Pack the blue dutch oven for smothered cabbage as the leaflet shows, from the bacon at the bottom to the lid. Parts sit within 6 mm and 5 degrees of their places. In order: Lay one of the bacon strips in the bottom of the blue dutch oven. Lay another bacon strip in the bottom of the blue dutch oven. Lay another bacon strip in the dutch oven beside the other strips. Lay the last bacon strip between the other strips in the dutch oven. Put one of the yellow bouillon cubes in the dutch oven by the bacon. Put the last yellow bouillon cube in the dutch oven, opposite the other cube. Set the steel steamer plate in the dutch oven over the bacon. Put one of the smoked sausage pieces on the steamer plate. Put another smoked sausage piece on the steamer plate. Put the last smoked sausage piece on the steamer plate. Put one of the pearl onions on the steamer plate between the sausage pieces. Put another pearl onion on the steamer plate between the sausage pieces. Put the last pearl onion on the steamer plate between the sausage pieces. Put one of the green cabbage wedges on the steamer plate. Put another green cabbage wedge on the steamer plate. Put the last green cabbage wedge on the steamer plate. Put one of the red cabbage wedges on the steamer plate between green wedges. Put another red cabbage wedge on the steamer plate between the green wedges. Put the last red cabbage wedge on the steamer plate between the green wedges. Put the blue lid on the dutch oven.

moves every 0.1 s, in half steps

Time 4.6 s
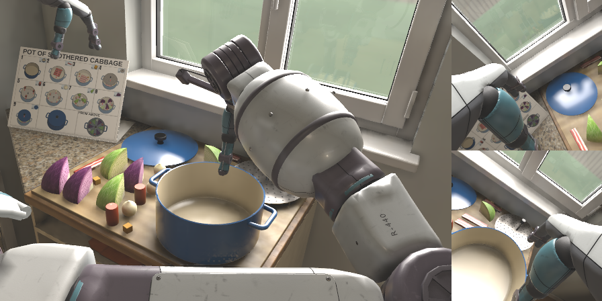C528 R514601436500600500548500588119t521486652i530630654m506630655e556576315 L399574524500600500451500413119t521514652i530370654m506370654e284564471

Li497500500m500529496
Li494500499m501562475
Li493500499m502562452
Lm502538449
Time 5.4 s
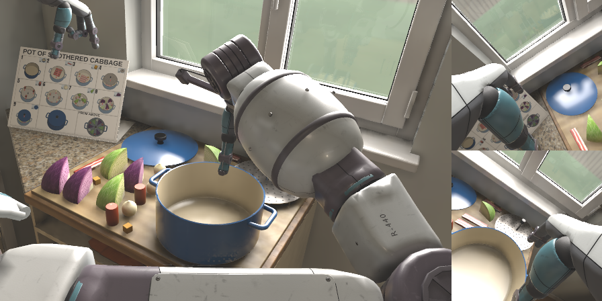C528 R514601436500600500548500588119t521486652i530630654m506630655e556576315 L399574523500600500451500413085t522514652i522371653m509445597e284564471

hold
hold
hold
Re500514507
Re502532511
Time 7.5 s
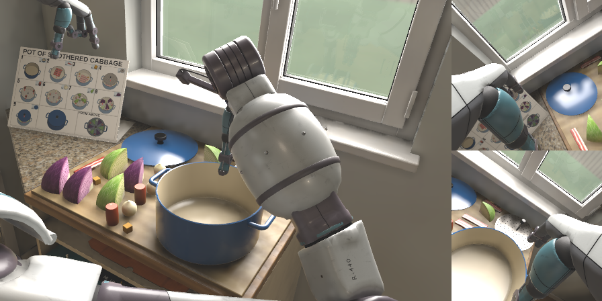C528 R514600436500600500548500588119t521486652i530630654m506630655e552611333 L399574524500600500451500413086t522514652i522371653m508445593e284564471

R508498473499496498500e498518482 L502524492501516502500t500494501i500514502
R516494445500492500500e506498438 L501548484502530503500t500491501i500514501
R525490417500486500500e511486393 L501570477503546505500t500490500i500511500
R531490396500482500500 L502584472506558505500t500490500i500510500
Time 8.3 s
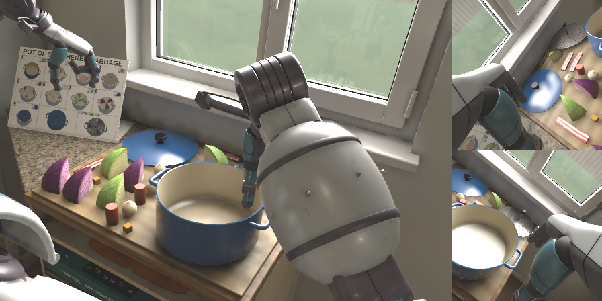C528 R522597407501600500533499594119t521486652i530630654m506630655e551603293 L400598516496600508412501452047t522491653i522402654m508445593e275576467

R510500479499496503500 L501524497500514500500t499489500i500510500
R510500479498496501500 L502522496500514500500t500489500i500504500
R509498474498496501500 L503520493501514502500t500490500i500504500e495498496
R506496474500496500500e488466447 L500520493501514502500t501500500e495500496
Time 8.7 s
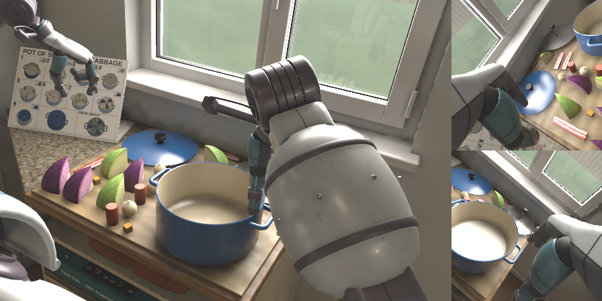C528 R524598403500600500530500595119t521486652i530630654m506630655e550598283 L400603515497600509408500461029t522477653i522410655m508445593e273577466

R506496474500496500500e488470450 L500518493501514502500t501492499i502513498m500500498
R507498475500496500500e487476456 L500522493500514500500t500499500i500501500m500500501
R509498477500496500500e487488463 L501520494502514499500t499496500m500500501
R508496473500494500500e490522478 L500524493503516501500t500494500i500502500m501500500
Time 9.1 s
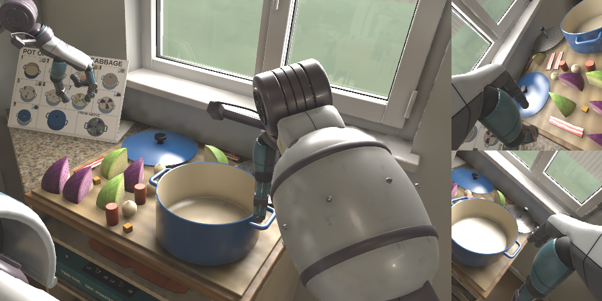C528 R525597398501600500527500596119t521486652i530630654m506630655e547593274 L400606514497599511404501471024t522474653i523414654m508446593e272578466

R508498465500494500500e492558498 L500530490503520501500t501486497i502514497m500501496
R513498462498494501500e493576507 L500534490501522502500t500499500i500499500m500500501
R513498462498494501500e492574513 L500532493501520502500t499505501i499492501m500500502
R513496462498494501500e490562507 L502530492503520501500
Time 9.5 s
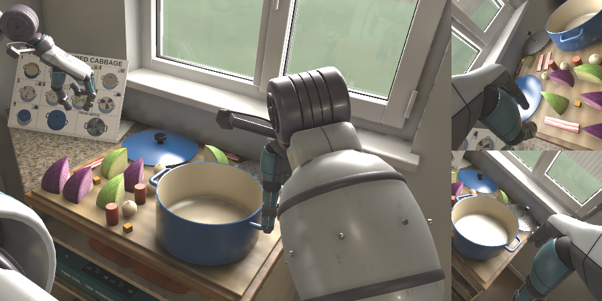C528 R527596390500600501523500597119t521486652i530630654m506630655e545608275 L400612512498599513401500485018t522469653i523415654m509446593e271581465

R511496456499492498500e487560506 L500538490503524501500
R518492431499488498500e480576509 L499560481504540499500
R525492413497484499500e473574497 L500582476506554498500
R525494420498486501500e474544479 L501594473506562498500
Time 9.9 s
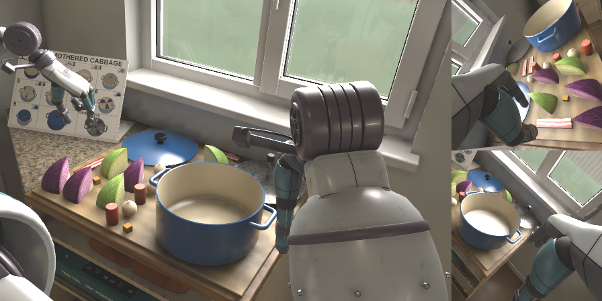C528 R531595378500600501515499599119t521486652i530630654m506630654e540624276 L400624509502599516401500511023t521472653i523412654m509446593e270585464

R518494441497490499500e483510468 L502588474506560498500
R508496470e492494478 L500572478506548498500
L500550486503534498500
L498524494502518499500
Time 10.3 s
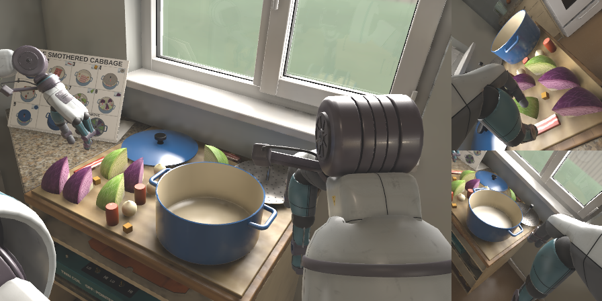C528 R533594370500600501511499599119t521486652i530630654m506630654e538626271 L401639504510598519410501544023t521472653i523412654m509446593e271590465

hold
L500500500
hold
hold
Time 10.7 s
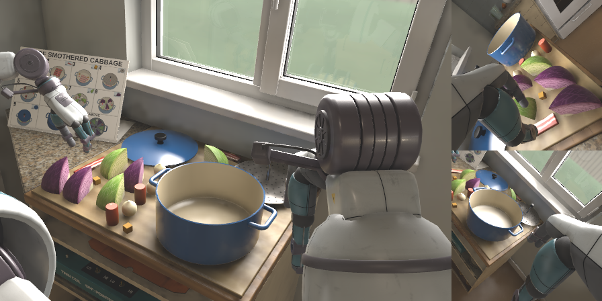C528 R533594370500600500511500599119t521486652i530630654m506630654e538625271 L401640504510598518412500547023t521472653i523412654m509446593e272590465

L502512503
L503530508
L505550511501500502500
L507560514
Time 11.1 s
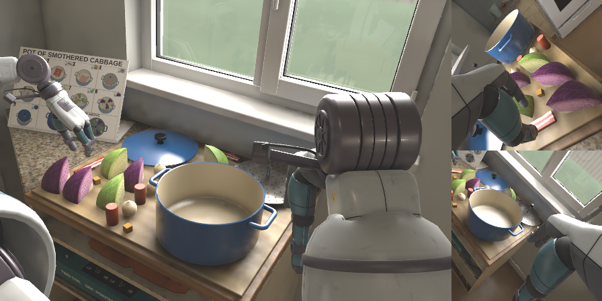C528 R533594370500600500511500599119t521486652i530630654m506630654e538625271 L401645505510598519412500547023t521472653i523412654m509446593e273592466

L507564514
L506560513
L505550507e508510504
L503534505
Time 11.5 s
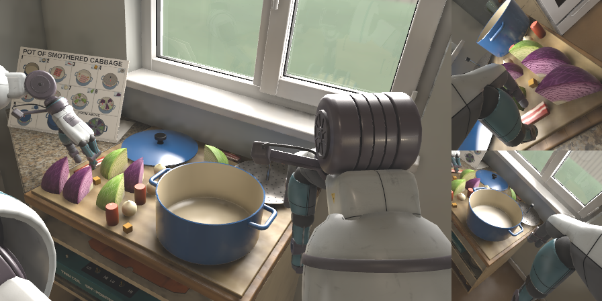C528 R533594370500600500511500599119t521486652i530630654m506630654e538625271 L403658508509598519412500547023t521472653i523412654m509446593e275596467

L501518504
hold
hold
Lt500498500i499499500
Lt500495500i500502500
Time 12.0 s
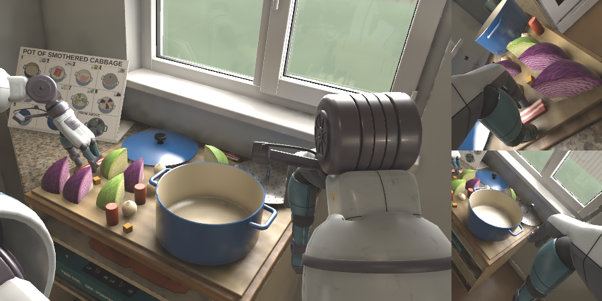C528 R533594370500600500511500599119t521486652i530630654m506630654e538625271 L403660508510598519412500547023t521472653i522412654m509446593e275596467

Lt500491500i500506501
Lt500489500i501509501
L500504500t500493500i501512500
Lt500496500i501508499
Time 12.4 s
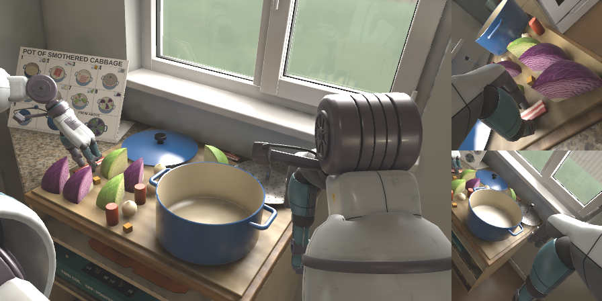C528 R533594370500600500511500599119t521486652i530630654m506630654e538625271 L403659508510598519412500547011t521463653i522416656m509446593e275596467

Lt500499500
Lt501495498i501507498m500500498
Lt501491497i502511497m500501496
Lt501490497i502512497
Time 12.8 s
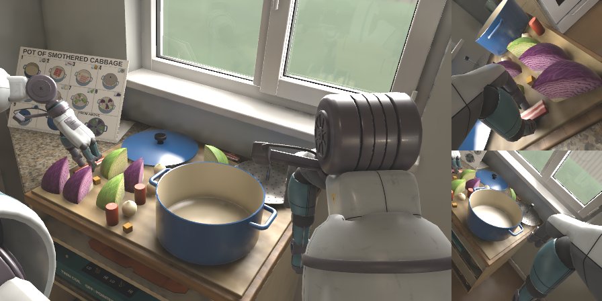C528 R533594370500600500511500599119t521486652i530630654m506630654e538625271 L403659508510598519412500547009t521462653i523419655m509446591e275596467

Lm500500496
Lm500500496
Lm500500496
Lm500500496
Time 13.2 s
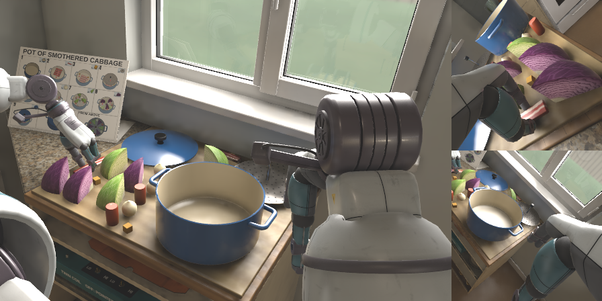C528 R533594370500600500511500599119t521486652i530630654m506630654e538625271 L403659508510598519412500547008t521462653i523420655m509446587e275596467

hold
Lm500500496
L498500501
L500486500m500499497
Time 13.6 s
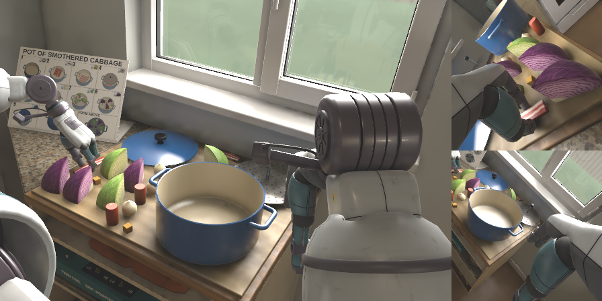C528 R533594370500600500511500599119t521486652i530630654m506630654e538625271 L403659508510598519412500547008t521462653i523420655m509446581e275596467

L503464498500498500500
L512428492500494500500t501492498i501508498m500499498
L522404482500488500500t501495499i501505499m500499499e505466507
L544396469501480502500t501496499m500500501
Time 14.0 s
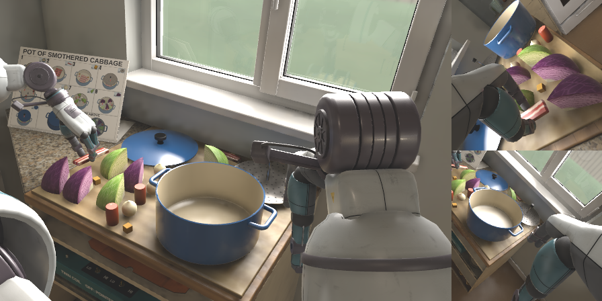C528 R533594370500600500511500599119t521486652i530630654m506630654e538625271 L405647507509598519410500543008t522461653i523421655m509445579e275593467

L564406456501472502500t500497499m500500503
L582424443500464500500t500499500i500503500
L592442436500458500500t499503501i499499501m499501512
L600454431500454500500t499504501i499498501e572472540
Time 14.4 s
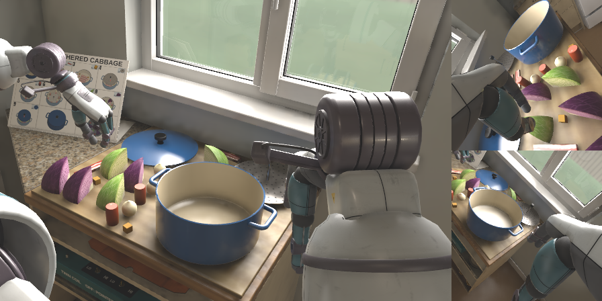C528 R533594370500600500511500599119t521486652i530630654m506630654e538625271 L420631496503598521402499520002t522458652i524426655m509446585e283587473

L605460430500452500500t500498500i500502499m500500507e585470546
L605464430501452497500t500499500i500501500m500499503e602468546
L577478447502464499500i500502500m500500501e585484536
L538486474502482499500t500497499i501504499m500500499e543488517
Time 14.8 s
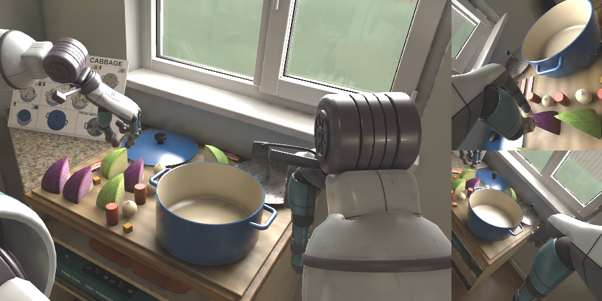C528 R534594370500600500511500599119t521486652i530630654m506630654e538625271 L440623483497598521401499489002t522459653i524426655m508446593e302581482

Lt500501500i500500501m500500501e509500503
Lt499500500i500501500m500500501
Lt500497500i500503499m500500499
Lt500500501i500499500m500500499
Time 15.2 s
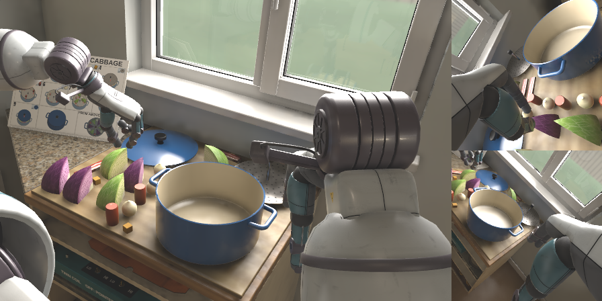C528 R533594370500600500511500599119t521486652i530630654m506630654e538625271 L440623483497598521401499487000t521457652i524428654m508446593e303581482

Lm500500501
Lt500504501i499493501
Lt499520503i499480501m499498511
Lt499548500i500444494m498470538
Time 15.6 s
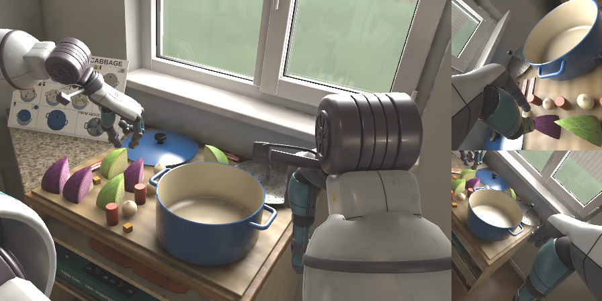C528 R533594370500600500511500599119t521486652i530630654m506630654e538625271 L440623482497598521401499487010t521463654i523420655m508446596e303581482

Lt500566488i500426480m497424544
Lt500559480i505439475m498410526
Lt500540477i506470482m500426498
Lt500519486i505489492
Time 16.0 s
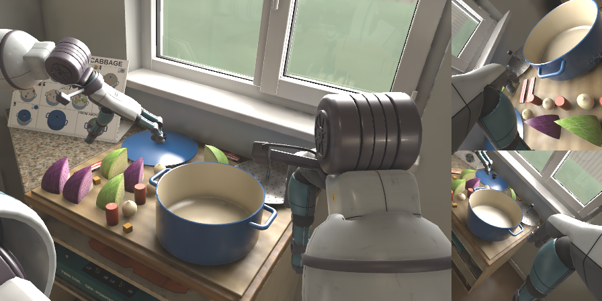C528 R533594370500600500511500599119t521486652i530630654m506630654e538625271 L440623482497598521401499487119t520536638i527344633m505354638e303581482

Lt501507493i503497497
Lt501503497m500496498
hold
L496502505500494500500t500494506i500504504m500503503
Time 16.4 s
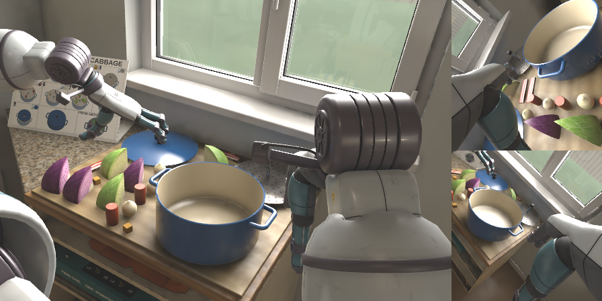C528 R533594370500600500511500599119t521486652i530630654m506630654e538625271 L440623483497598521401499487119t522544631i530341631m506340632e303581482

L486508515497486499500t500489509i500507507m500507506
L470516528494472499500t500489509i500510510m500510509
L453524542491458497500t500490506i500511509m500510509
L441530553489448495500t500491506i500511509m500511509
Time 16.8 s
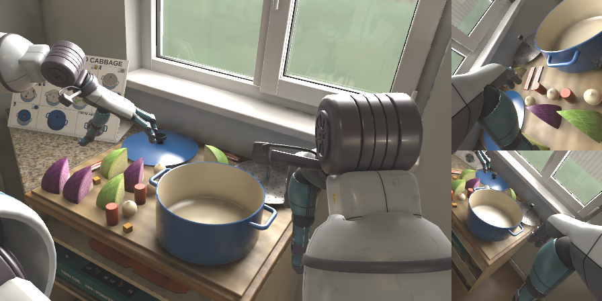C528 R533594370500600500511500599119t521486652i530630654m506630654e538625271 L434627489494599515406500465119t522531642i530353642m506352642e299583480

L437534556489444495500i500511508m500511508e452512480
L435534557491442494500m500510507e454508479
L436534559493442493500t500498501i500505503m500505503
L436534559493442493500t500498501i500504502m500503502
